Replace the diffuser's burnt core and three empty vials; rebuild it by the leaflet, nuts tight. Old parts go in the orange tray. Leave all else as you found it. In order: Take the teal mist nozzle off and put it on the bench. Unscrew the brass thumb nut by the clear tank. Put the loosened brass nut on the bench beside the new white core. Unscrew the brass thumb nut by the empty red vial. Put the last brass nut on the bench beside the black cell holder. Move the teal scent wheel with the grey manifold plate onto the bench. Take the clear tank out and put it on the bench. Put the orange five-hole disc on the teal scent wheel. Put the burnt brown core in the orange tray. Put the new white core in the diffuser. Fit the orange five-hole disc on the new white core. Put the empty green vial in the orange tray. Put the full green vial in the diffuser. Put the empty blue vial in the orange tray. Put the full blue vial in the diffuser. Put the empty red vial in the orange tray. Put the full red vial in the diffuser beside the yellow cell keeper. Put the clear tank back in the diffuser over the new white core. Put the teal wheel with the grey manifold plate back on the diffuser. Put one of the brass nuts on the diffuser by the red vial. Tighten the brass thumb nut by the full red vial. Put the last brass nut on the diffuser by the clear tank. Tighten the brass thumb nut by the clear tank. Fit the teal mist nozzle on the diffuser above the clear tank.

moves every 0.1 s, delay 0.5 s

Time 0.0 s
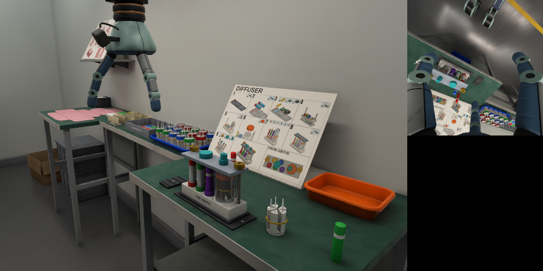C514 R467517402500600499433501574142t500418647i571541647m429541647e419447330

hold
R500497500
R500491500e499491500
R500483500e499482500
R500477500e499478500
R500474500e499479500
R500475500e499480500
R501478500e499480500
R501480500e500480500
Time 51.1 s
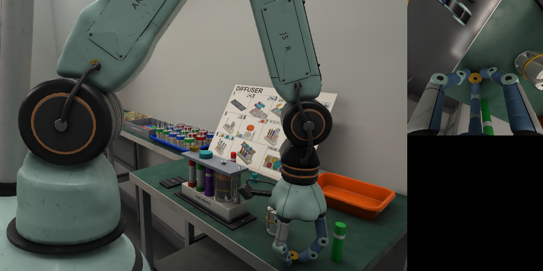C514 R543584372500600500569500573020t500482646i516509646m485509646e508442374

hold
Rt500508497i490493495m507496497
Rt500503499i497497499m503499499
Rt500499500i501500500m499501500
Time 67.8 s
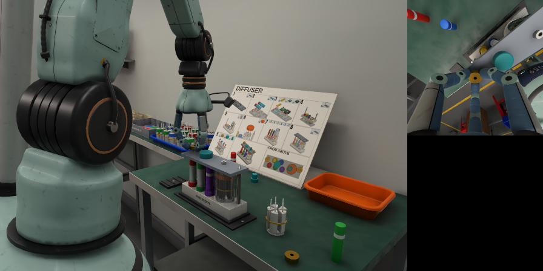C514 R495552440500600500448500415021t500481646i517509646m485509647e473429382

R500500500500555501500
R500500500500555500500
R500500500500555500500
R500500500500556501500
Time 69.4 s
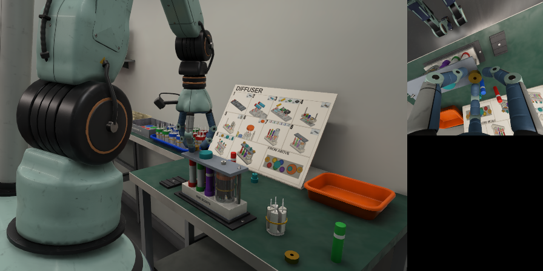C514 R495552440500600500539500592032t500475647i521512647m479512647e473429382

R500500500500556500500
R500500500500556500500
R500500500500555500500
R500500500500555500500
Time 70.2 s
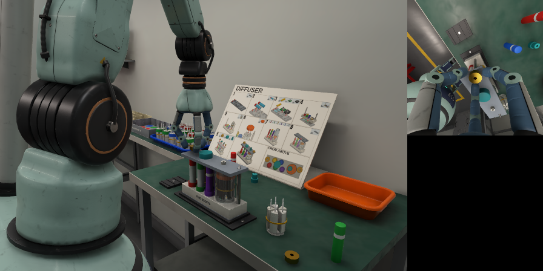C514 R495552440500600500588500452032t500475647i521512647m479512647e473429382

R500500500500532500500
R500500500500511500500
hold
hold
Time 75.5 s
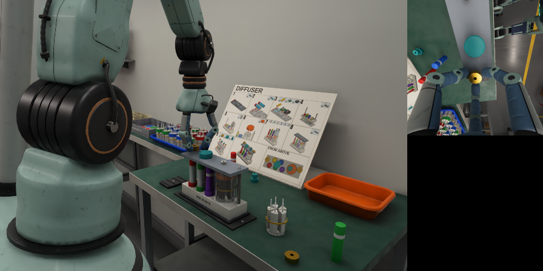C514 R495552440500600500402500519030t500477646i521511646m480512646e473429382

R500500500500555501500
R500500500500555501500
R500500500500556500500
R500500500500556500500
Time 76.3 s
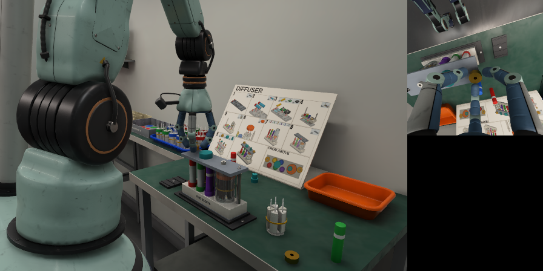C514 R495552440500600500529500596032t500476647i521512647m479512647e473429381

R500500500500556501500
R500500500500555501500
R500500500500555500500
R500500500500555500500
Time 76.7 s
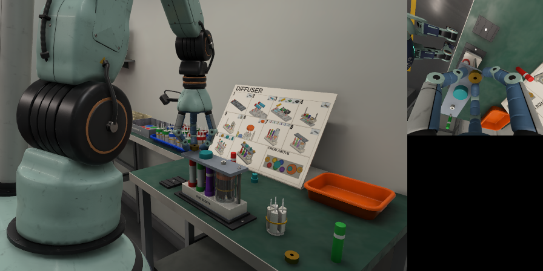C514 R495552440500600500590500543032t500476647i521512647m479512647e473429382

R500500500500555500500
R500500499500556500500
R499500500500556501500
R500500500500555501500
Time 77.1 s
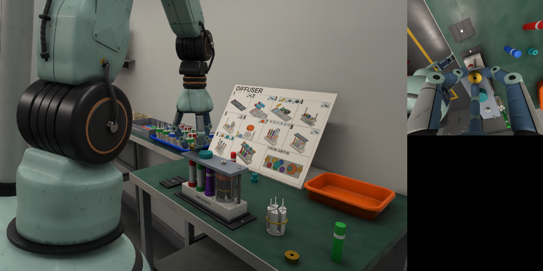C514 R496552440500600500592500462032t500476647i521512647m479512647e473429382

R500500500499551500500
R500500500500533500500
R500500500500512500500
hold
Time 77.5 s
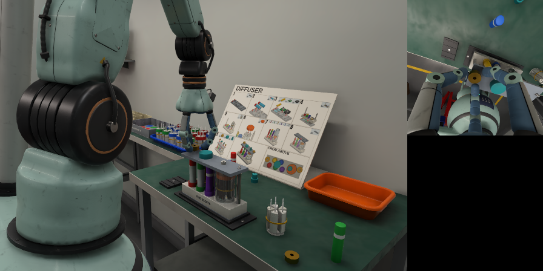C514 R495552440500600500533500406032t500476647i521512647m479512647e473429381

hold
R500500501500497500500t500506500i496498500m504497500
R500500501500491500500
R500500500500473500500t500506500i496498500m504497500
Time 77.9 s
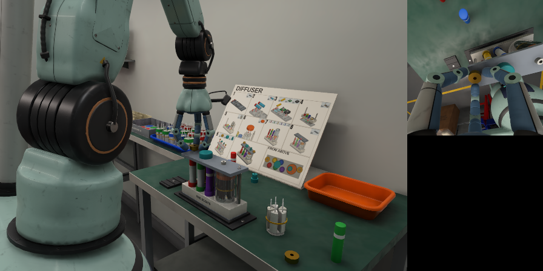C514 R495552440500600500484500401032t500476647i521512647m479512647e473429381

R500500500500454500500t500506500i496497500m505498500
R500500500500446500500t500501499i496497500m502499500
R500500500501445500500t500503499i499499499m503499499
R500500500501445500500t500507496i494496496m508496496
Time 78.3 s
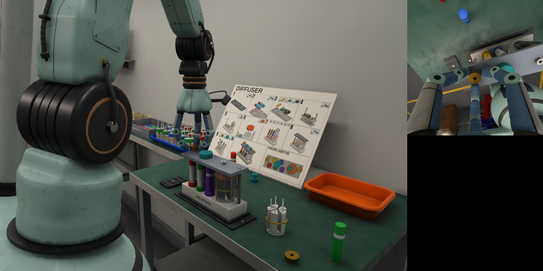C514 R495552440500600500490500400026t500480647i518511647m481511647e473429382

R500500500500444499500t500511495i489494493m513494493
R500500500500444499500t500513494i486492493m515492492
R500500499500444500500
R500499499500445500500
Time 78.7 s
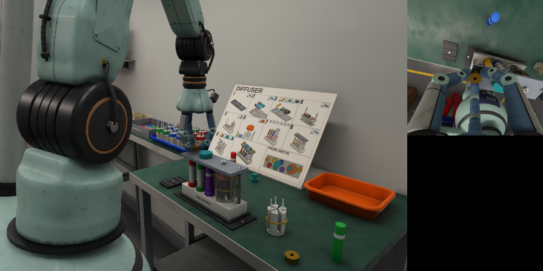C514 R495552441500600500561500420023t500481647i516510647m482509647e473429382

R500499500500444500500
R501500500500445500500
R501500500500445500500
R500499500500445500500
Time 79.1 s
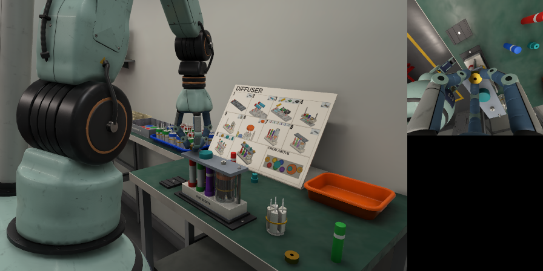C514 R495552440500600500600500491020t500483647i515509646m483509646e473429382

R500499500500445500500
R500500500501445500500
R500500500501445500500
R500499500500444499500
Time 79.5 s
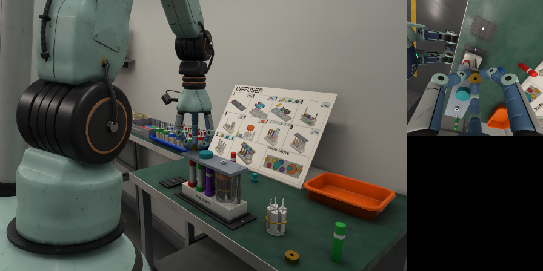C514 R495552440500600500573500568020t500483647i516509646m484509646e473429382

R500499501500444499500
R500500501500444500500
R500500500500445500500
R500499500500444499500
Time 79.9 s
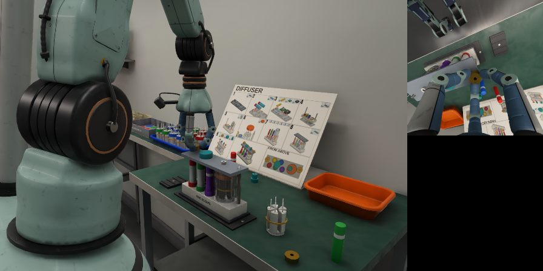C514 R495552440499600500499500600020t500483647i515509646m483509646e473429381

R500499500500445499500
R500499500500445500500
R500499500500445500500
R500500500501445500500
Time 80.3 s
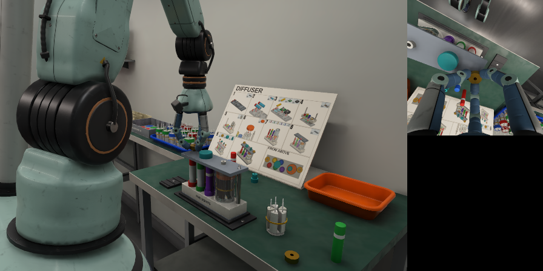C514 R495552440500600500425500566020t500483647i515509646m483509646e473429382

R500499500501444500500
R500499500500444499500
R500500500500448499500
R500500500500468500500
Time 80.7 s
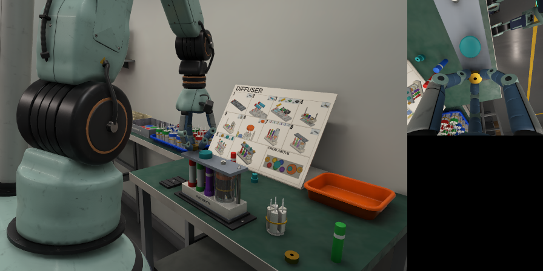C514 R495552440500600499401500489020t500483647i515509646m483509646e473429382

hold
hold
hold
R500499500500503500500t500506498i494496497m507496497
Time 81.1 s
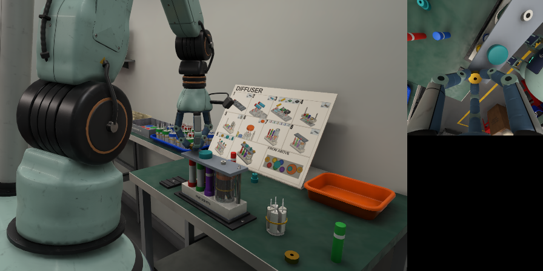C514 R495552441500600500440500420020t500483647i515509646m483509646e473429382

R500499500500509500500t500501500i499500500m501500500
R500500500500528500500t500498500i502501500m498501500
R500500500500547500500t500496500i503502500m496501500
R500500500500556500500t500494499i504503499m495502499
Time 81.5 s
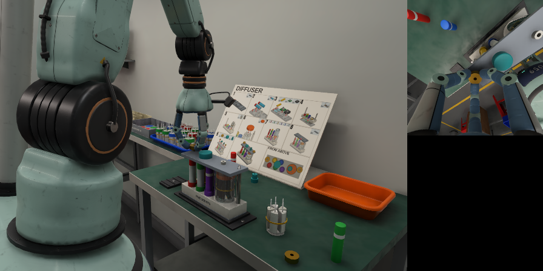C514 R495552440500600500448500415020t500483647i515509646m483509646e473429382

R500500500500557500500i504503500
R500500500500557501500i503502500m499502500
R500500500500557501500t500499500
R500500500500557500500
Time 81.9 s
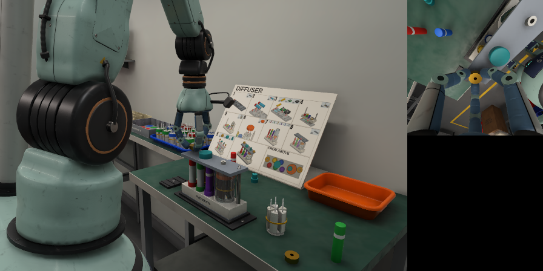C514 R495552440500600500419500442025t500480647i518510647m481510647e473429382

R500500500500558500500
R500500500500558501500
R500500500500557501500
R500500500499557501500
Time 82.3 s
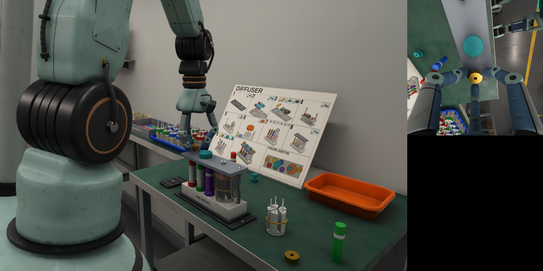C514 R495551440500600500403500523033t500476646i521513646m478512646e473429381

R500500500499557500500
R500500500500558500500
R500500500500558500500
R500500500500557501500
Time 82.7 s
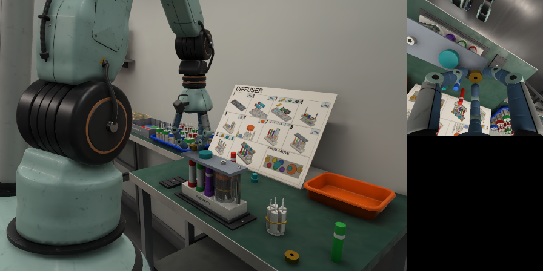C514 R495551441500600500455500589033t500475646i522513646m479513647e473429381

R500500500500557500500
R500500500500558500500
R500500500500558500500
R500500500500557500500
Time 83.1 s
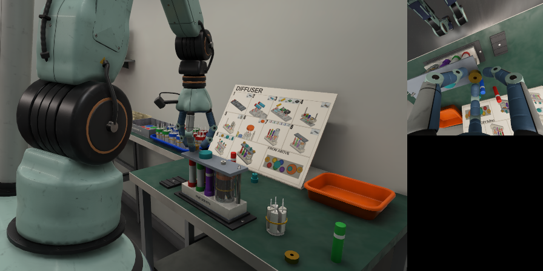C514 R495551440500600500539500592033t500475646i522513646m479513647e473429382

R500500500500557500500
R500500500500557500500
R500500500500557500500
R500500500500557500500
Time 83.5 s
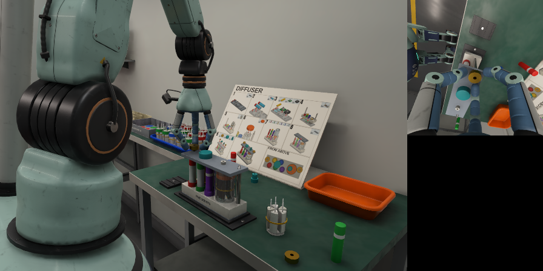C514 R495551440500600500595500531033t500475646i522513646m479513647e473429382

R500500500500557500500
R500500500500557500500
R500500500500554500500
R500500500500533500500
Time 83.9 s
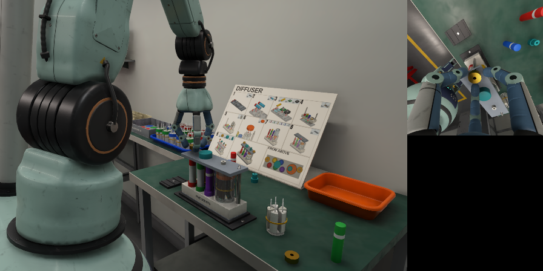C514 R495552440500600499585500447033t500475646i522513646m479513647e473429382

hold
hold
hold
R499500500501497500500t500504500i496498500m504497500
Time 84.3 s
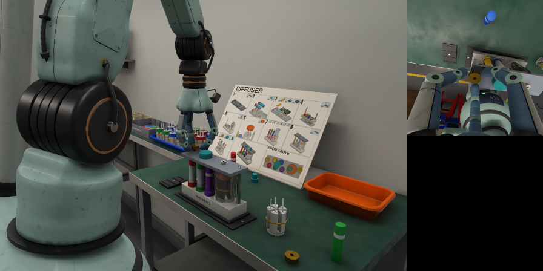C514 R495552440500600500518500402033t500475646i522513646m479513647e473429382

R499500500501491500500
R499500499500471500500t500504500i496498500m504497500
R500500499500452500500t500504500i496497500m504497500
R500500500500443500500t500504500i496497500m504498500
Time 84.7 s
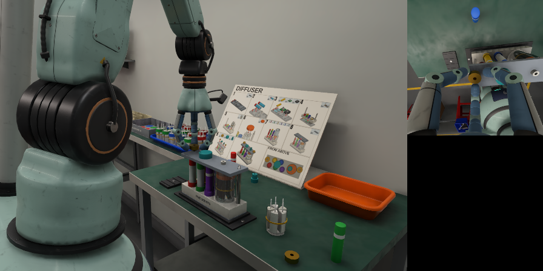C514 R495552440500600500508500400033t500475646i522513646m479513647e473429382

R500500500500441499500t500499500i499499500m501500500
R500501500500440499500t500503498i495497497m506498497
R500500500500441500500t500508496i491494494m511495494
R500500500500441500500t500511495i487491492m515493492
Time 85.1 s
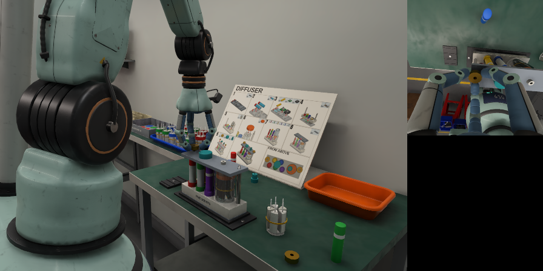C514 R495551440500600500547500412024t500480647i517511646m483509647e472429381

R500500500500441500500i488491493
R500499500500441500500
R500499500500441500500
R500500500500441500500
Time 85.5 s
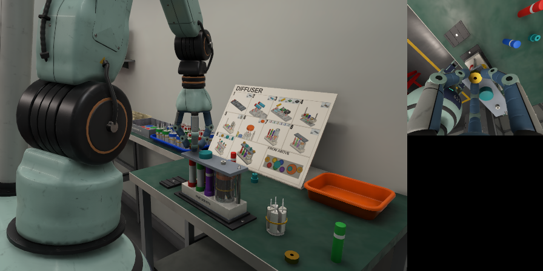C514 R495552440500600500598500481021t500481646i516511646m484508646e473429381

R500500500500440499500
R500499500501441499500
R499499500500441500500
R500500500500440500500
